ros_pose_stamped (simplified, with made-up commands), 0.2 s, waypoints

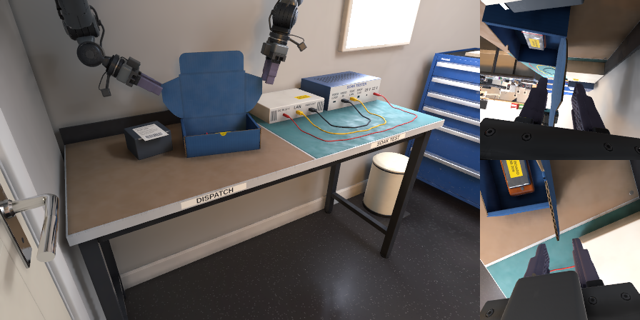R 380 -107 196, 5 24 -97, 99 -11 3, 36. L 422 274 191, -8 -83 -55, 99 -11 3, 36. Base. Camera -559 354 434, 82 -31 -48, -36 -93 -1
right_pose: {position: {x: 0.3797, y: -0.1067, z: 0.1955}, orientation: {x: -0.737, y: -0.664, z: -0.101, w: 0.072}}
right_gripper: {position: 0.0356}
left_pose: {position: {x: 0.4222, y: 0.2739, z: 0.1912}, orientation: {x: 0.661, y: 0.583, z: -0.343, w: 0.324}}
left_gripper: {position: 0.0362}
base: {forward: 0.0000, left: 0.0000, turn_left: 0.000}

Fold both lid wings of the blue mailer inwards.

right_pose: {position: {x: 0.3856, y: -0.0600, z: 0.1814}, orientation: {x: -0.738, y: -0.663, z: -0.101, w: 0.071}}
right_gripper: {position: 0.0000}
left_pose: {position: {x: 0.4188, y: 0.2374, z: 0.1582}, orientation: {x: 0.659, y: 0.585, z: -0.344, w: 0.323}}
left_gripper: {position: 0.0002}
base: {forward: -0.0001, left: -0.0001, turn_left: 0.000}
